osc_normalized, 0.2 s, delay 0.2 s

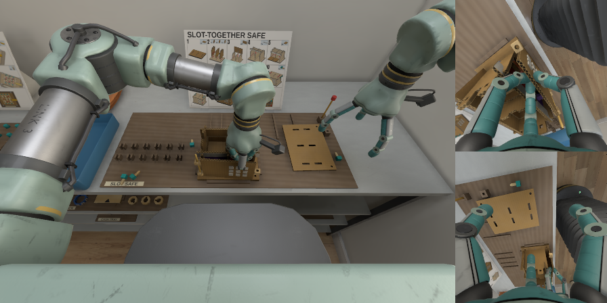R 423 -337 196, 0 0 -100, -77 64 0, 134, tips 0 -75 146, 65 37 147, -65 37 146. L 377 -41 116, -7 2 -100, -99 8 7, 3, tips 0 13 147, 6 -5 145, -6 -5 146. Base. Head 0 54. Camera 98 -3 560, 58 0 -82, 0 -100 0

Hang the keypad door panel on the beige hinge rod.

[-0.006, 0.006, -0.004, 0.000, 0.000, 0.000, -0.89, 0.000, 0.000, 0.000, 0.000, 0.000, 0.000, 0.000, 0.000, 0.000, -0.003, -0.002, 0.007, 0.000, 0.000, 0.000, 0.75, 0.000, 0.006, 0.000, 0.007, -0.003, 0.005, -0.013, -0.003, 0.003, 0.000, 0.000, 0.000, 0.000, 0.000]
